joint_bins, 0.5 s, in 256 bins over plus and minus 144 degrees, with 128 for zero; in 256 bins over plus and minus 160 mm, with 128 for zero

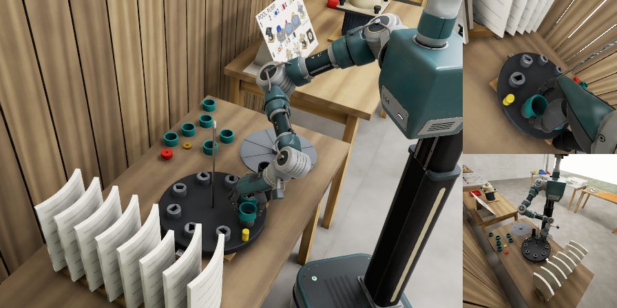R joints 52 26 -92 108 17 -97 112, 455 -20 794, 0 0 -100, 89 -46 0, 44, tips 15 16 124, 24 75 125, 6 75 125, -10 43 56, -22 42 51. Torso joints 733. Base. Camera 754 883 1801, -20 -74 -64, -97 22 4

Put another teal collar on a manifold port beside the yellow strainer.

128 128 128 127 128 128 128 80 128 128 128 128 128 128 128 128 128 128 128 128 128 128 128 128 128 128 128
